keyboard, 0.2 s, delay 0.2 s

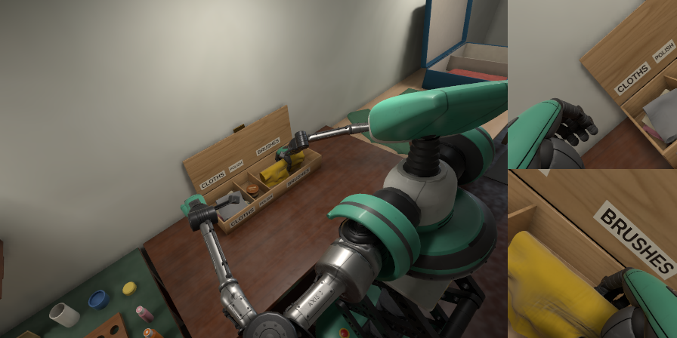R 24 843 973, -1 100 1, -65 -1 76, 39, tips 16 21 124, 21 76 126, 4 74 125, -13 72 122, -28 71 109. L -276 664 564, -15 95 26, 48 30 -83, 49, tips 15 -14 124, 21 -79 125, 4 -79 125, -13 -79 121, -28 -82 109. Base. Camera 1692, -10 65 75, 99 15 0

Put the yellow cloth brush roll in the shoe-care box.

R> d3 f4 s3 x15
